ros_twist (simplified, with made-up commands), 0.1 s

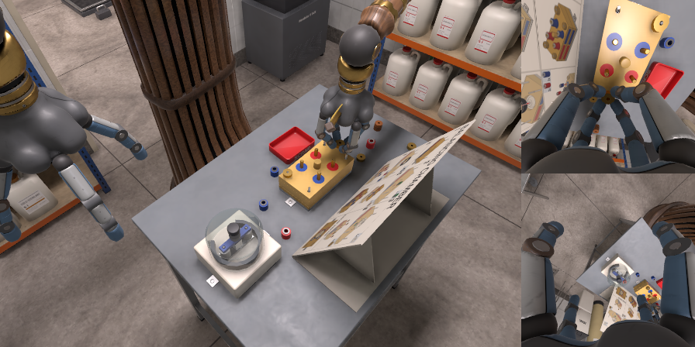R 412 -628 372, 0 0 -100, 10 99 0, 195, tips 0 -110 179, 109 0 179, 0 109 179, -109 0 179. L 577 -65 123, -1 -1 -100, -58 -81 1, 19, tips 0 19 178, 20 0 179, 0 -19 179, -19 0 179. Base. Camera 868 -686 816, -43 46 -78, 76 65 -5

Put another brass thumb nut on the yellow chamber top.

right_twist: {linear: {x: 0.000, y: 0.000, z: 0.000}, angular: {x: 0.00, y: 0.00, z: 0.00}}
right_gripper: {position: 0.195}
right_thumb: {thumb_x: 0.000, thumb_y: 0.000, thumb_z: 0.000}
right_index: {index_x: 0.000, index_y: 0.000, index_z: 0.000}
right_middle: {middle_x: 0.000, middle_y: 0.000, middle_z: 0.000}
right_ring: {ring_x: 0.000, ring_y: 0.000, ring_z: 0.000}
left_twist: {linear: {x: 0.048, y: 0.028, z: -0.023}, angular: {x: 0.03, y: 0.01, z: 0.15}}
left_gripper: {position: 0.005}
left_thumb: {thumb_x: 0.000, thumb_y: 0.000, thumb_z: 0.000}
left_index: {index_x: 0.000, index_y: 0.000, index_z: 0.000}
left_middle: {middle_x: 0.000, middle_y: 0.000, middle_z: 0.000}
left_ring: {ring_x: 0.000, ring_y: 0.000, ring_z: 0.000}
cmd_vel: {linear: {x: 0.000, y: 0.000}, angular: {z: 0.00}}
